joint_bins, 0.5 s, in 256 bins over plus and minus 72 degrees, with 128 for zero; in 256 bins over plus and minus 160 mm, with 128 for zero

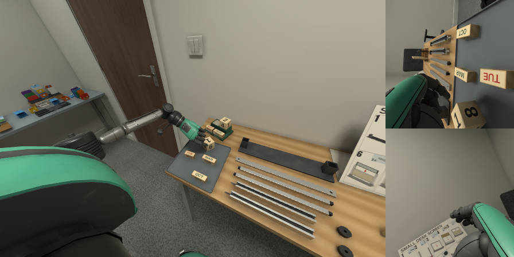R joints -20 8 89 141 104 -62 29, 268 -456 376, 83 50 -24, 56 -74 39, 96, tips 15 -12 123, 21 106 124, 4 106 125, -13 107 122, -28 104 102. L joints 37 65 -34 83 121 -70 -135, 525 324 76, 58 -28 -76, 43 90 -1, 43, tips 15 -7 124, 15 -87 125, 6 -44 74, -10 -41 66, -21 -39 60. Torso joints 220. Base. Head 36 32. Camera 140 53 531, 60 50 -63, 58 -81 -9

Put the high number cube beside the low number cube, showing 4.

128 128 128 128 128 128 128 255 128 128 128 128 128 128 128 128 128 128 128 128 128 128 128 129 126 127 125 126 126 125 114 128 128 128 128 128 128 128 128 128 128 128 128 128 128 128 128 128 128 128 128 128
